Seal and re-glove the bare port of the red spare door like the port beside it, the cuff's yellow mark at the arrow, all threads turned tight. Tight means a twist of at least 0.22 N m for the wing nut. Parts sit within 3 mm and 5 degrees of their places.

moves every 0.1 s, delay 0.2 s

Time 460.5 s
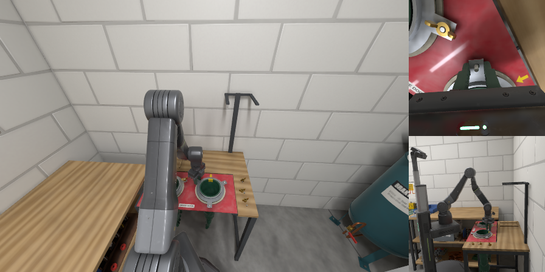C534 R487684388500600500557500582026e468543349

hold
hold
hold
R500499499500500500512
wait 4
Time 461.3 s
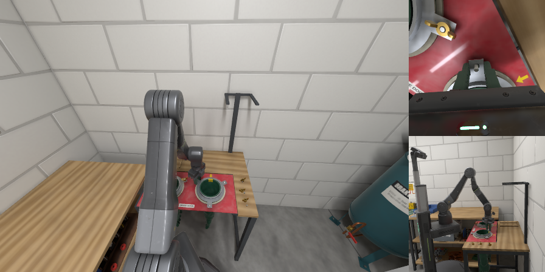C534 R487684388500600500557500582026e469543349

hold
R499496499
R499486499
R503476497500501500500
R510468494500503500500
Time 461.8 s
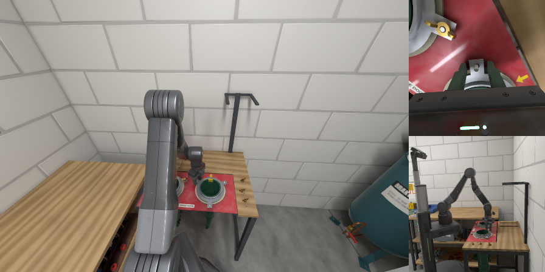C534 R487683388500600500557500582038e468543349

R520469490500506500512
R533483484500510500500
R543496479500512500500
R547500478500513500500
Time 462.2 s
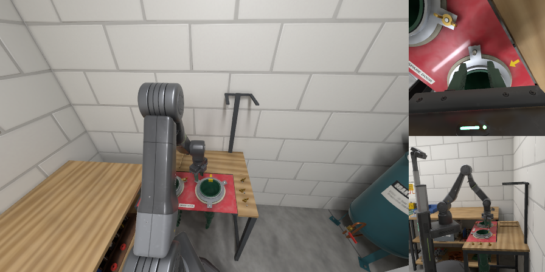C534 R491671386500600500561500580038e471536339

R547499478500514500500
R547499478500514499500
R547499478500513499500
R547499478500513499500
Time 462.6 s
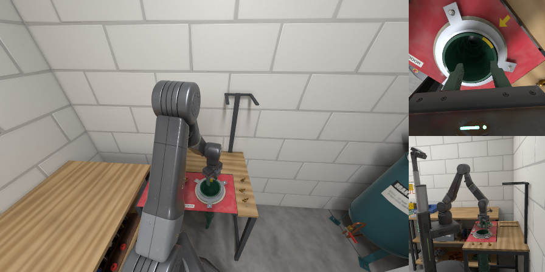C534 R511670377499600500575501566050e482534335

R547499478500514499500
R547500478500514500500
R546500478500513500500
R544501479500514499500
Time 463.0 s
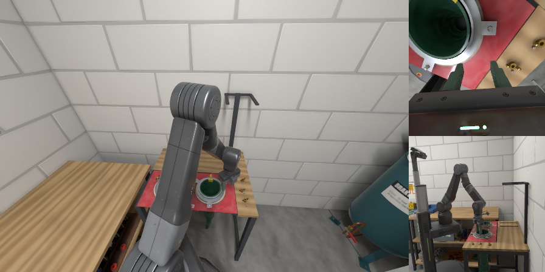C534 R532670368500600500587500549050e494535331

R537505482500512499500
R522513488500506500500
R509515495
R502509499
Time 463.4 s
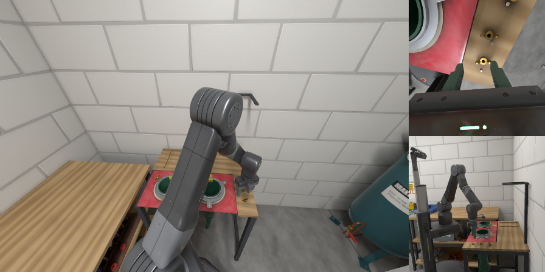C534 R551671359499600501595500530050e506538328

hold
hold
hold
hold
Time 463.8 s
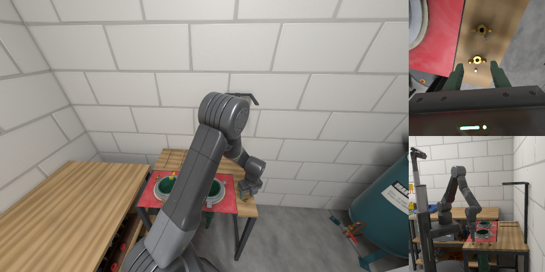C534 R554676358499600500596501529050e509541330

hold
R499499500
hold
R499500500
R499500500
hold
R499501500
R499507500
R499513500
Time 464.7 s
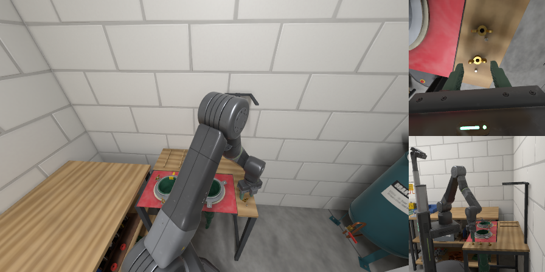C534 R554676358499600500596500529050e509541330

R500514500500501500500
R500512500
hold
hold
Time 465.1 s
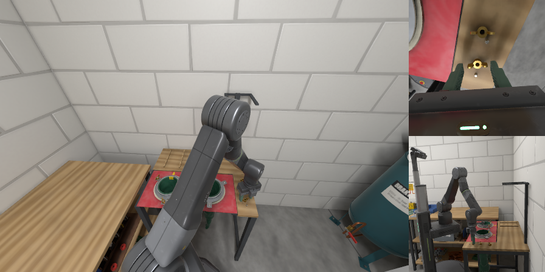C534 R554681358499600500596501528050e511544332

R499499499500500499474
hold
hold
hold
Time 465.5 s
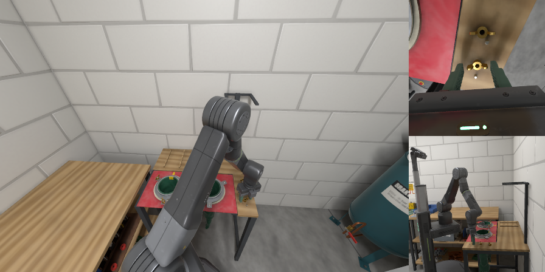C534 R554682358500600500596500528050e512544333

hold
hold
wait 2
R499490500
R498479500
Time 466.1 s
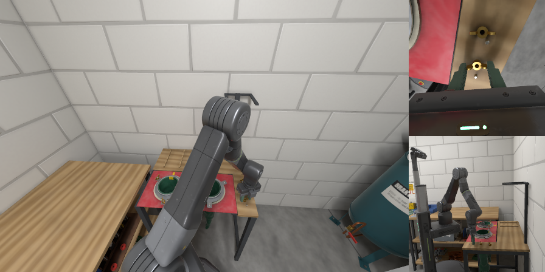C534 R554682358500600500596500528038e512544333

R493468499
R486465497500499500500
R473474495500495500500
R460488493500491501500
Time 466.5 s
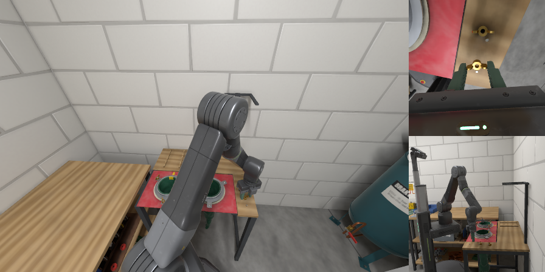C534 R552674358500600500596500528038e507539329

R453496492500490500500
R451500492500491500500
R450501492500491500500
R451501492500491501500
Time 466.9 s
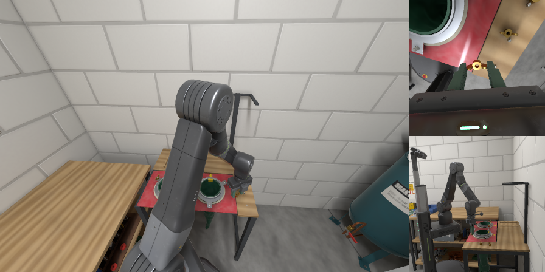C534 R537667355500600500592500539038e496531324

R453500492500491501500
R456500492500492500500
R464500493500494500500
R474500495500496501500
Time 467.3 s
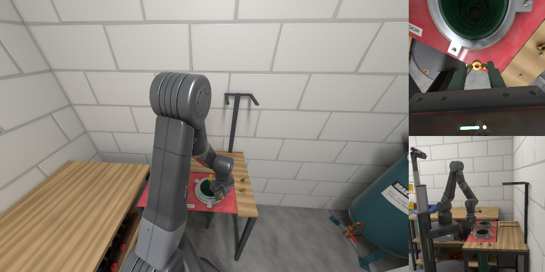C534 R516668352500600500586500551038e485527322

R487500498500497501500
hold
hold
hold
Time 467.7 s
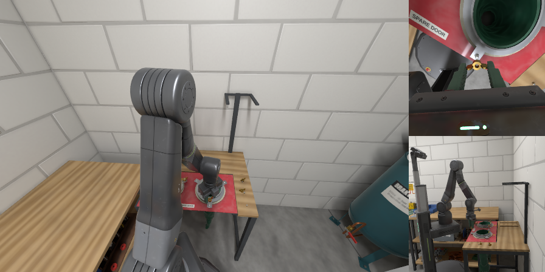C534 R505668350500600500582500557038e478525320

R500508499
R500516499
R500517499
R499514499
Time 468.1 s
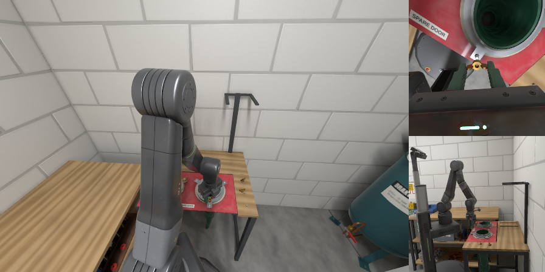C534 R505669350500600500582500557038e479526322

R499512499
R499510499500504500500
R500506499500523500500
R500501499500542500500
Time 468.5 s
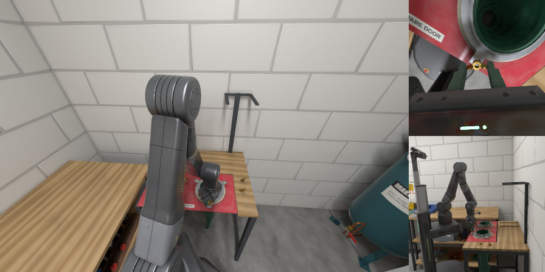C534 R505676350500600500582500557038e481530329

R500500499500551500500
R500500499500552500500
R500500499500552500500
R500500499500553500500
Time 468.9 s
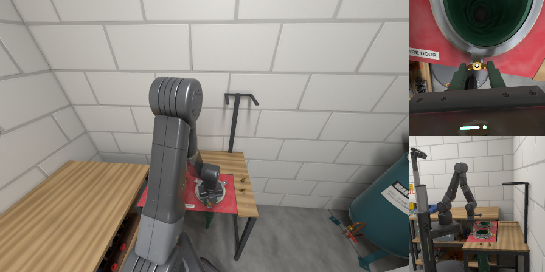C534 R505678350499600500600501508038e482531331

R500500499500553500500
R500500498500549500500
R500500498500530500500
R500500498500510500500
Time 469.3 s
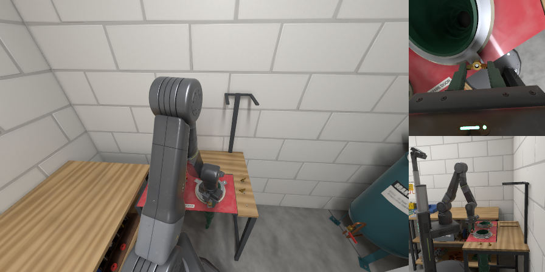C534 R505678350500600500575501434038e482531331

hold
hold
R500499499
hold
hold
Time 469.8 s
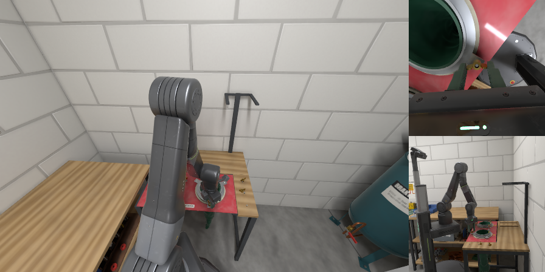C534 R505678350500600501555501416038e482531330

hold
R500499499500500500500
hold
hold
hold
R500499499500500500511
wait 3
R501499501
R508499506
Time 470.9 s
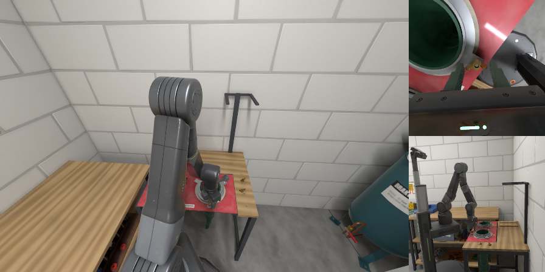C534 R505678350500600500554501416049e482531331

R514500509500499500460
R511500505500499500460
R504499499500500499460
R501499496
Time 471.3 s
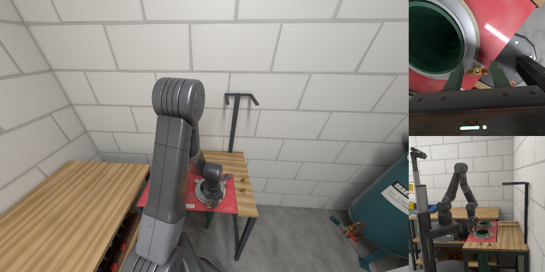C534 R508678352500600500555501416049e484532331

R500500496500500500460
R501500496
R501499495
R500499495
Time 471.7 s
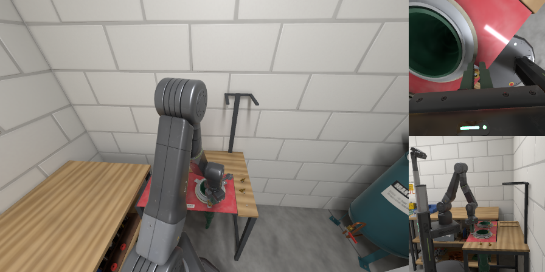C534 R510678352500600500555500416008e485532331

R498500493
R496500486500497500500
R492499481500494500500
R483499484500493500500
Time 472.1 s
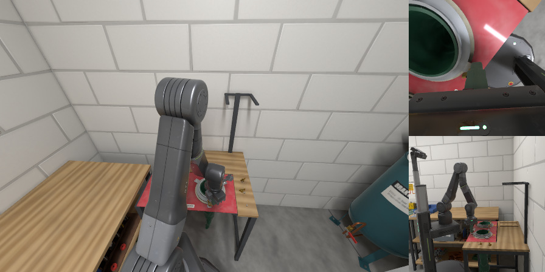C534 R510678349500600500555500416000e485532330

R476500492500492500500
R475500505500492500500
R479500515500493500500
R489500522500493500500
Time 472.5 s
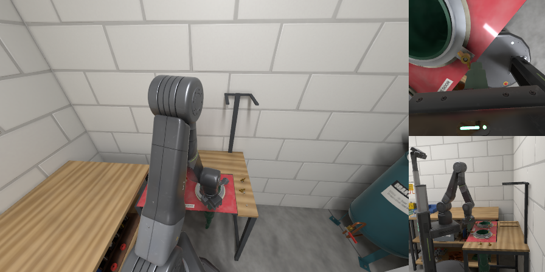C534 R503677344500600501563500422000e481530329

R499500525500493500500
R511499523500493500500
R519499516500492500500
R525500505501492500500
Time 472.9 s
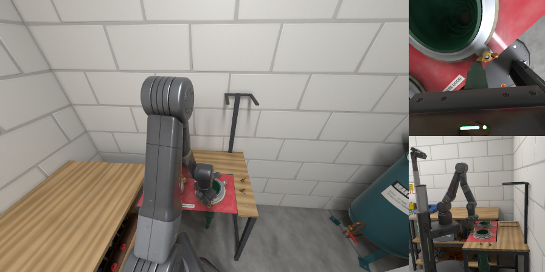C534 R499678352500600500571500430000e477531332

R525500494501493500500
R519499484500493500500
R510499476500493500500
R499500474500493500500
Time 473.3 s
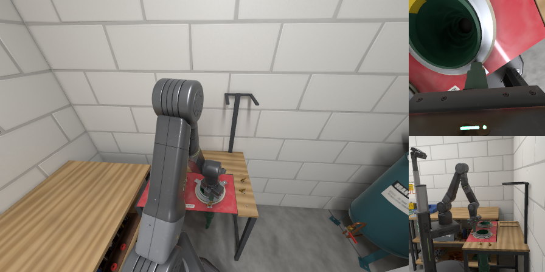C534 R508678355500600500579500438000e483533332

R489500476500493500500
R479500483499493499500
R474499493500493499500
R475499506500493500500
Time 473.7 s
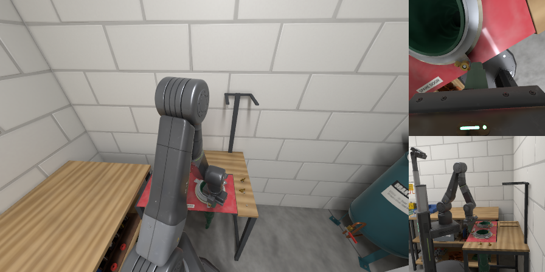C534 R509678345499600501585501447000e485531329

R480500515500493501500
R489500522500493500500
R499500525500493500500
R511500523500492500500
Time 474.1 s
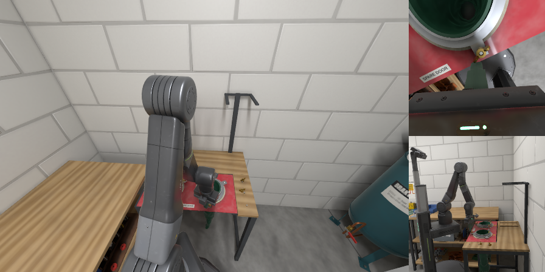C534 R499678347500600500590500457000e478530330

R519500517500492500500
R524500504500493500500
R524499494501493500500
R519499484501493500500
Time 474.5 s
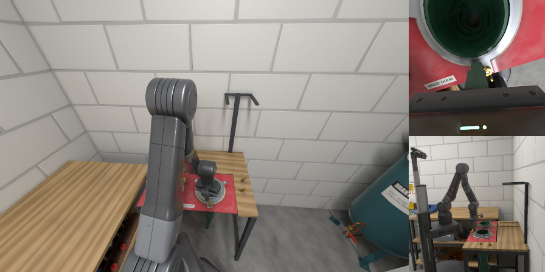C534 R503678356500600499595500467000e480533333

R511499476500493500500
R499499473500493500500
R489500476500493500500
R480500483500493499500
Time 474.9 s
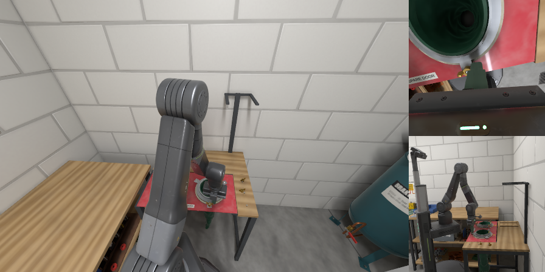C534 R511678351500600500598501478000e486532331

R474500494500492499500
R474500505499492500500
R480500515499493500500
R491500522500493500500
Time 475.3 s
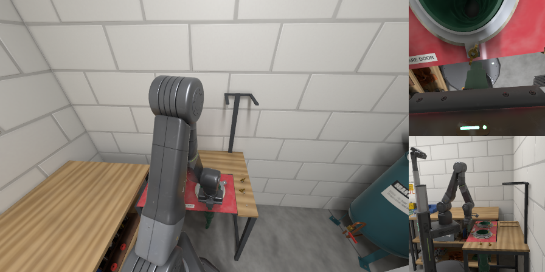C534 R503678344500600501599500489000e481530329

R500499523501494501500
R502499514501496501500
hold
R500500499500500500500
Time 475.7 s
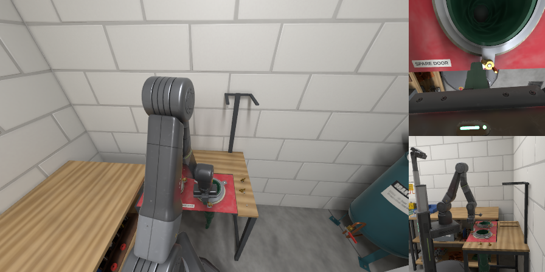C534 R499678352500600500600500499000e478531332

hold
R501499501
R508500507500497500500
R517500511500494500500
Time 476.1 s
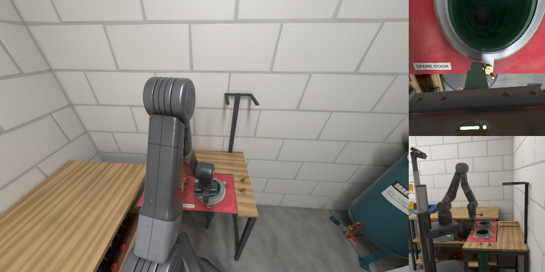C534 R499678353500600500600500501000e478532332

R523500505500493500500
R524499495501492499500
R519499484500492499500
R510499477500493500500
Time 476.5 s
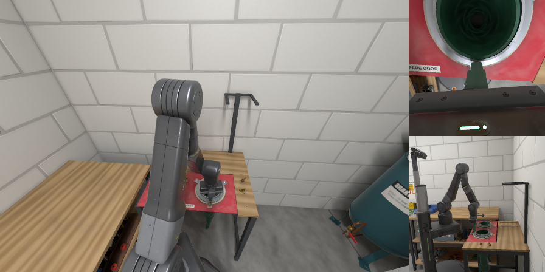C534 R507678356499600500600501509000e482533333

R499499474500493500500
R489500475500493499500
R479500483500493499500
R474500493500493500500
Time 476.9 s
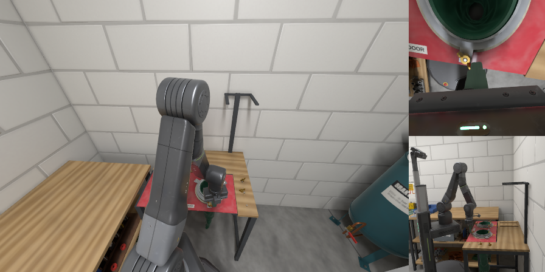C534 R510678346500600500598500520000e486532330

R475500505499493500500
R480499516500493500500
R491499522500492501500
R500498522500493501500
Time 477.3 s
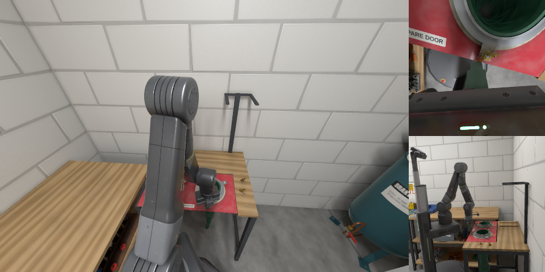C534 R500678346500600500595500531000e480531330

R502493514
R503488503501499500522
R511491493
R517497489
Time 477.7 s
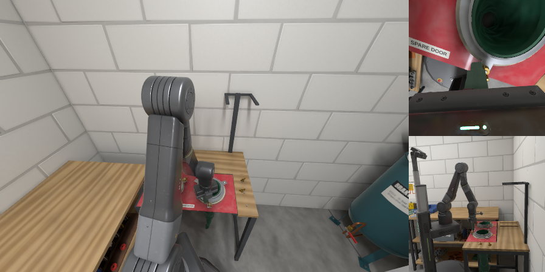C534 R499676353500600500592501538000e477531331

R512500492
hold
hold
R499501500
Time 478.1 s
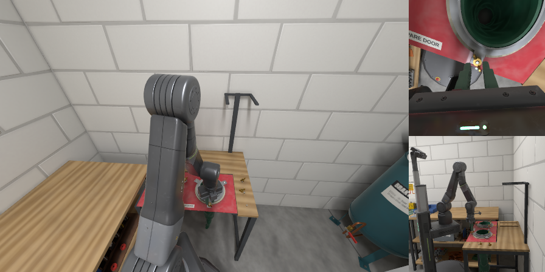C534 R504675350499600500592500538022e480529328

R500507500
R500511500500505500500
R499508499500523500500
R499502499500541500500
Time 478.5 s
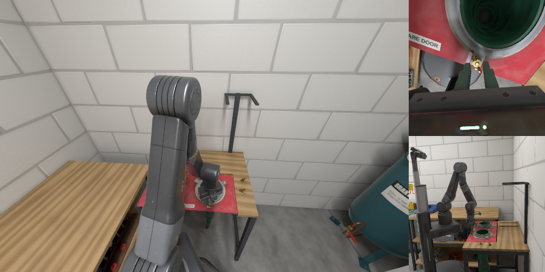C534 R505677350500600500593500537022e481530329

R499500499500549500500
R500499500500550500500
R499499499499550500500
R499499499500550500500
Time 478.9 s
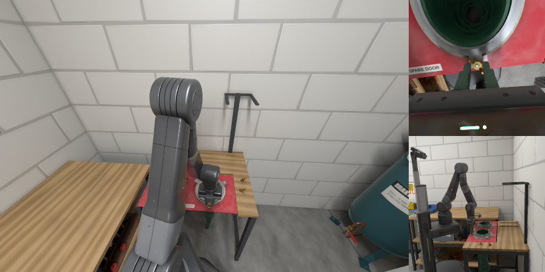C534 R505678350500600501597500478022e482532331

R499500499500550500500
R499500499500551500500
R499500499500551500500
R499499499500550500500
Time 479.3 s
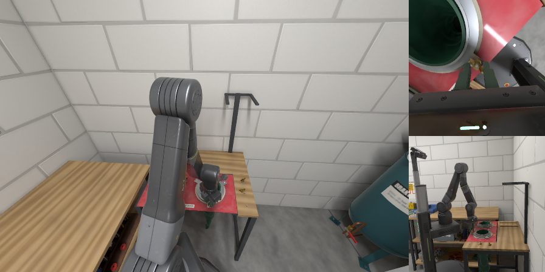C534 R505678350500600500555500416022e482532331

R499499499500550500500
R499499499500550500500
R499499499500550500500
R500500499501550500500
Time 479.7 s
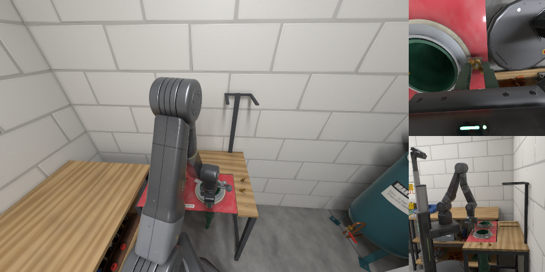C534 R504678350500600500482500402023e481532331

R500500499501550500500
R500500499500548500500
R500500499499537500500
R499499499500524500500
